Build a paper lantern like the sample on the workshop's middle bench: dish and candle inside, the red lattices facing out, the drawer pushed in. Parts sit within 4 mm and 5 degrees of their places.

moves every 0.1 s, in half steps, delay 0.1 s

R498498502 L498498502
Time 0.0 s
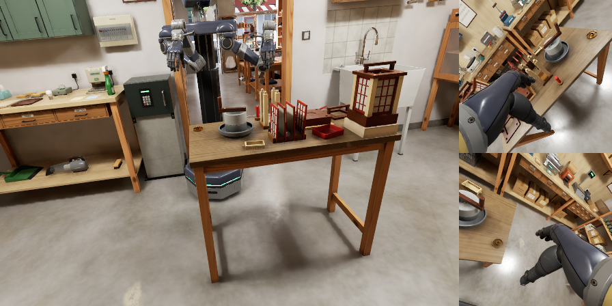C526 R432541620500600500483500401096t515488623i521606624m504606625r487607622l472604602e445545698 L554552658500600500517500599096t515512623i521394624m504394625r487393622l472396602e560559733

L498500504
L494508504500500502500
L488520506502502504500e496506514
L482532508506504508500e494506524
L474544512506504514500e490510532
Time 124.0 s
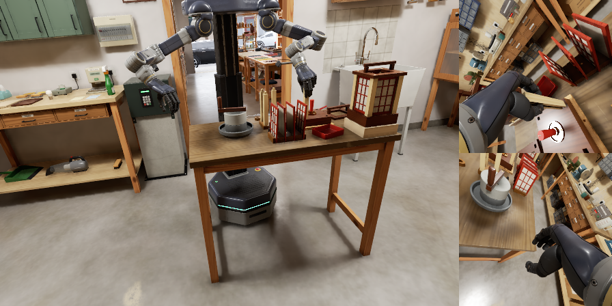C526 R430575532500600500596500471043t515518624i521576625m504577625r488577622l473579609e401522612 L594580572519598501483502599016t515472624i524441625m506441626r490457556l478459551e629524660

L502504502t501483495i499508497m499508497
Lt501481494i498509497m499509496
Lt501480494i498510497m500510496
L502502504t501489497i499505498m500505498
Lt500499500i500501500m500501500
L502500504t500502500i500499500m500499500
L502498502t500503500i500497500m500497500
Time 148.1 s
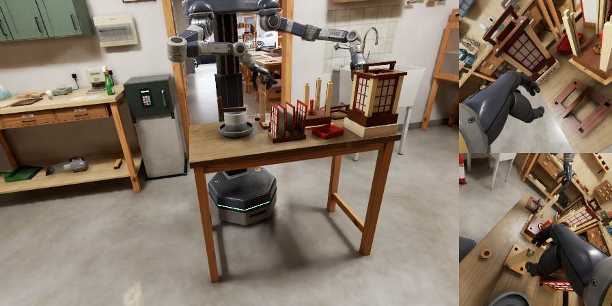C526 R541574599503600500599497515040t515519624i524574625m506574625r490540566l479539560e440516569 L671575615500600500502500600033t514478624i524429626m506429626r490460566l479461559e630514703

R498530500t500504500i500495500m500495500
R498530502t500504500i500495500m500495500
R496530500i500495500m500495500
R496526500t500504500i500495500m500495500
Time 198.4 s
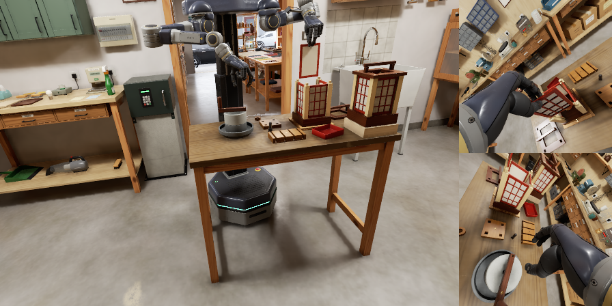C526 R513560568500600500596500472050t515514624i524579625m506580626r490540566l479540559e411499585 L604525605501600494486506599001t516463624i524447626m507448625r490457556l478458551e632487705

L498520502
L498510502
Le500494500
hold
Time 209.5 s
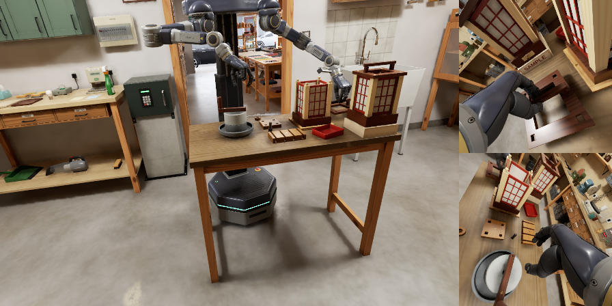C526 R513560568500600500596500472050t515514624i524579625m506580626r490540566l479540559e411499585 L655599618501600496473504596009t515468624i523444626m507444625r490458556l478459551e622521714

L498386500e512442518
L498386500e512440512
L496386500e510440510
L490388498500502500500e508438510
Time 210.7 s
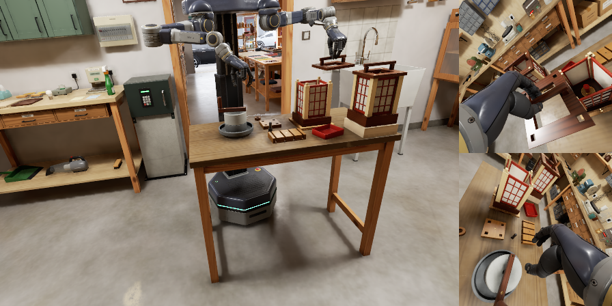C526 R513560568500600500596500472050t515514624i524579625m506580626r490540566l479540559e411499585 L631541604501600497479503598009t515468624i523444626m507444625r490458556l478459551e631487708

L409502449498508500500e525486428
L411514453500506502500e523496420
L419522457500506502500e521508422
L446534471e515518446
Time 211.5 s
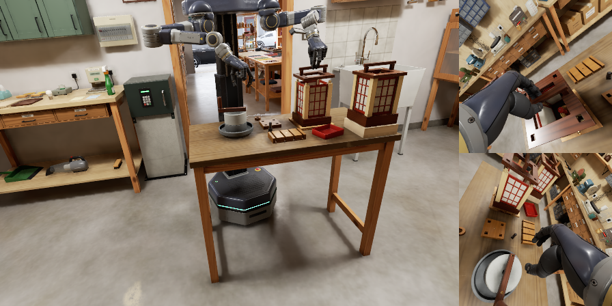C526 R513560568500600500596500472050t515514624i524579625m506580626r490540566l479540559e411499585 L606550590501600496486504599009t515468624i523444626m507444625r490458556l478459551e637490688

hold
L500498502
L500502502500498500500
L502506502498496500500
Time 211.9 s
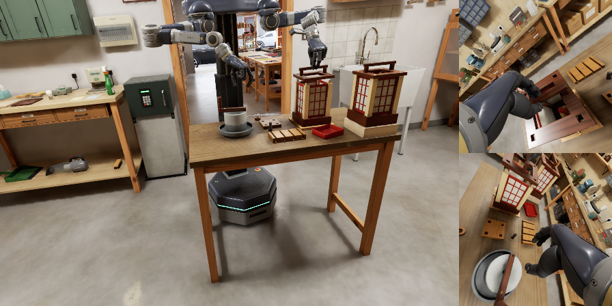C526 R513560568500600500596500472050t515514624i524579625m506580626r490540566l479540559e411499585 L606550590501600496486504599009t515468624i523444626m507444625r490458556l478459551e637490688

L502508502
L502510504498498498500
L500510502498498498500
L498508502
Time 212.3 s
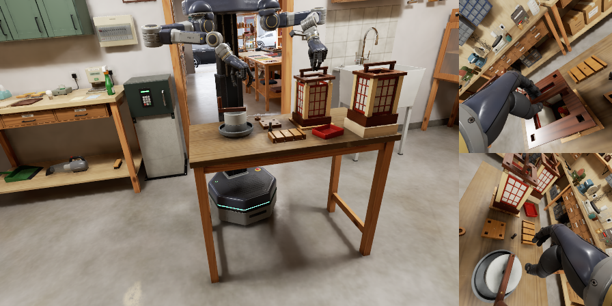C526 R513560568500600500596500472050t515514624i524579625m506580626r490540566l479540559e411499585 L607552590501600495484505599009t515468624i523444626m507444625r490458556l478459551e637493689

L498508502
L498510502
L500510502
L500508502
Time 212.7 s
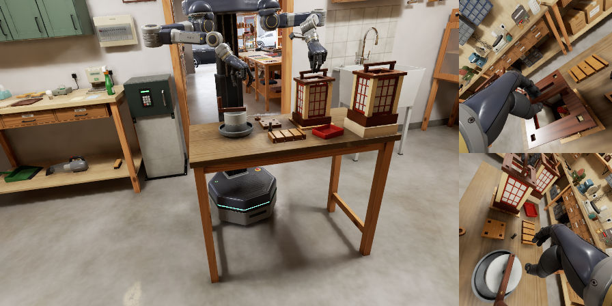C526 R513560568500600500596500472050t515514624i524579625m506580626r490540566l479540559e411499585 L607555590501600495484505598009t515468624i523444626m507444625r490458556l478459551e637495689

L498508502
hold
L498500502
hold
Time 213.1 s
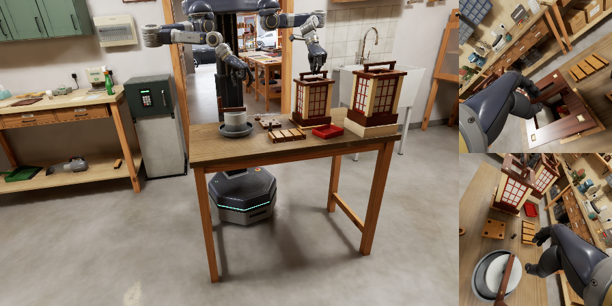C526 R513560568500600500596500472050t515514624i524579625m506580626r490540566l479540559e411499585 L607556590501600495484505598009t515468624i523444626m506443626r490458556l478459551e637496689

hold
Lt502489497i499506498m499506498r500499500
Lt500499500i500501500m500501500r500500499
L500498502t500501500i500499500m500499500r500501500
L498494502t500502500i500497500m500497500r500501500
L498478502t500503499i500496499m500496499e502480498
L500456506t500506500i500490500m500491500r500500502l500501501e498466504
L508436524t500514500i500483500m500484500r500501505l500501503e494450532
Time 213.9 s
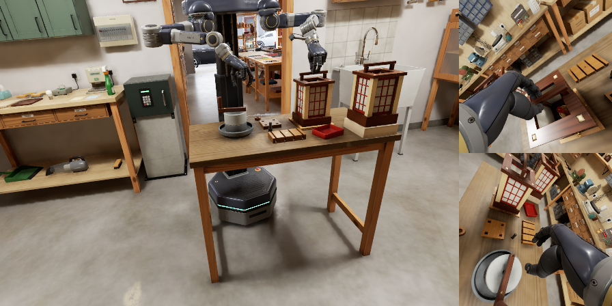C526 R513560568500600500596500472050t515514624i524579625m506580626r490540566l479540559e411499585 L607553590501600495484505598016t515471624i523440625m507440625r490459556l478459551e637491689

L517424548t500515500i500482500m500482500l501503504
L527428574t500510500l501501505
L535444594r500500502
L539464600r500500502l500500503
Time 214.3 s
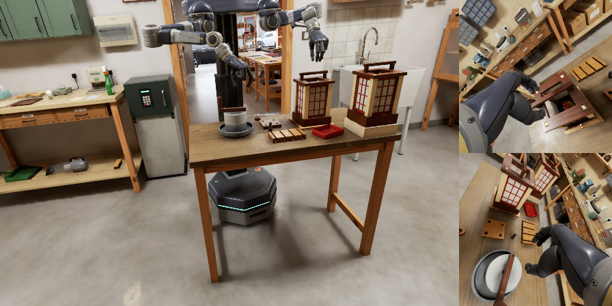C526 R513560568500600500596500472050t515514624i524579625m506580626r490540566l479540559e411499585 L612538602502600495483506598049t514486624i523421625m507421625r490460561l479461556e630482709

L537484594r500500502
L523510564r500500502l500500502e453516571
L512530532r500500502e478516532
L504524510r500500502l500500502
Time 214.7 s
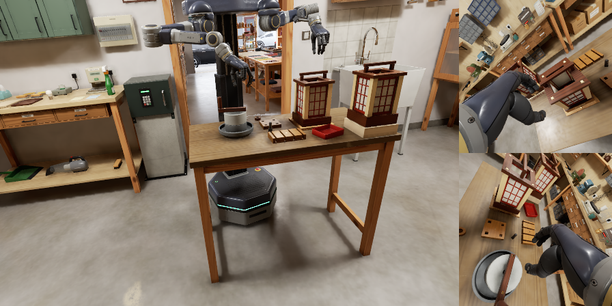C526 R513560568500600500596500472050t515514624i524579625m506580626r490540566l479540559e411499585 L618537619501600494483506598051t514486624i523421625m507420625r490460564l479461558e620486726

Lr500500502
hold
hold
hold
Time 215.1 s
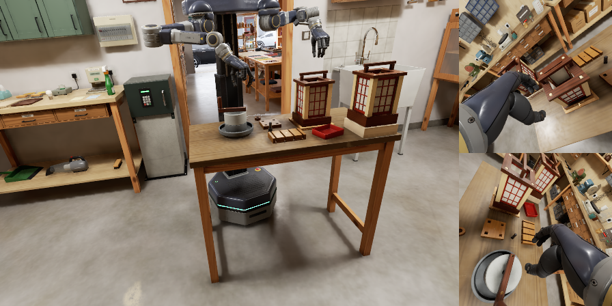C526 R513560568500600500596500472050t515514624i524579625m506580626r490540566l479540559e411499585 L619539619501600495484505599051t514486624i523421625m507420625r490460566l478461560e619487726

hold
L500500502
hold
hold
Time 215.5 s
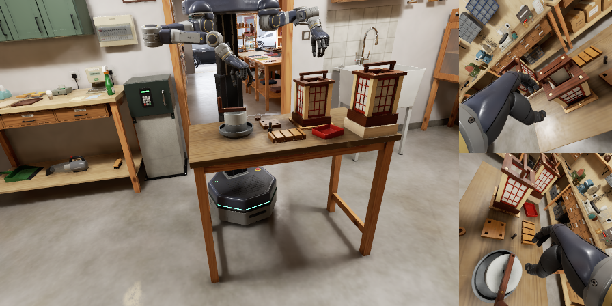C526 R513560568500600500596500472050t515514624i524579625m506580626r490540566l479540559e411499585 L619539619501600495484505598051t514486624i523421625m507420625r490460566l478461560e619487726

hold
hold
hold
hold
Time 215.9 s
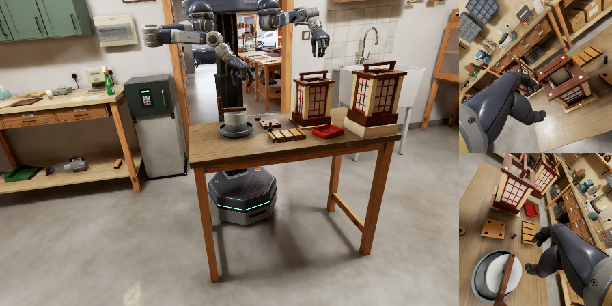C526 R513560568500600500596500472050t515514624i524579625m506580626r490540566l479540559e411499585 L619539619501600495484505598051t514486624i523421625m507420625r490460566l478461560e619487726

hold
hold
hold
hold
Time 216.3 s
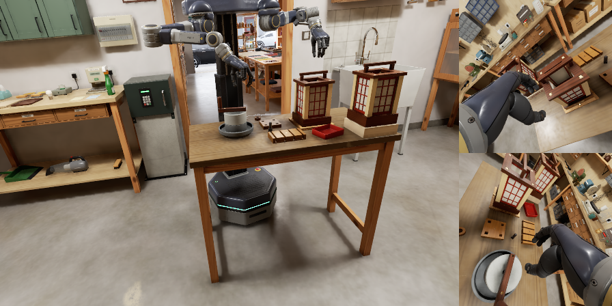C526 R513560568500600500596500472050t515514624i524579625m506580626r490540566l479540559e411499585 L619539619501600495484505598051t514486624i523421625m507420625r490460566l478461560e619487726

done
